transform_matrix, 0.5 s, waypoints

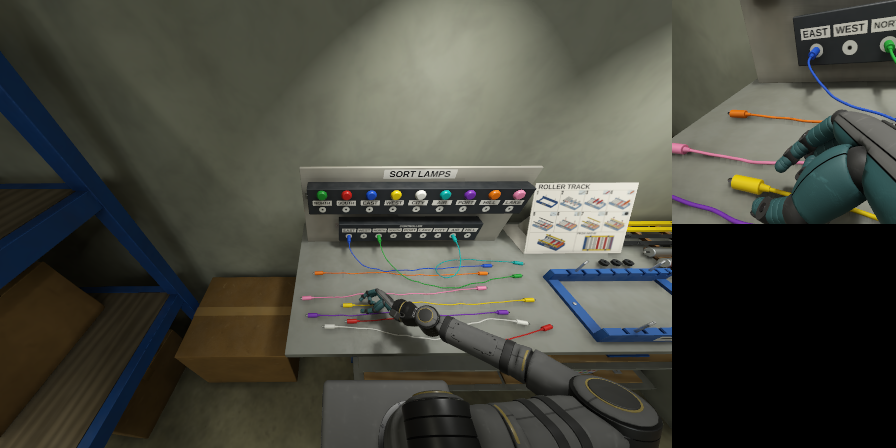R 405 69 45, -2 81 -59, 100 4 1, 16, tips 13 19 105, 13 60 105, 6 36 62. Base. Head 0 42. Camera 23 158 742, 75 0 -66, 0 -100 0
matrix: -0.027 0.999 -0.024 0.405 0.586 0.035 0.810 0.069 0.810 0.007 -0.586 0.045; gripper: 0.016; thumb: 0.013 0.019 0.105; index: 0.013 0.060 0.105; middle: 0.006 0.036 0.062
base: 0.000 0.000 0.000
head: 0.001 0.725

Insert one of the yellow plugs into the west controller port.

matrix: -0.020 0.999 -0.028 0.424 0.586 0.034 0.810 0.114 0.810 -0.001 -0.586 0.009; gripper: 0.017; index: 0.012 0.060 0.105; middle: 0.006 0.036 0.063
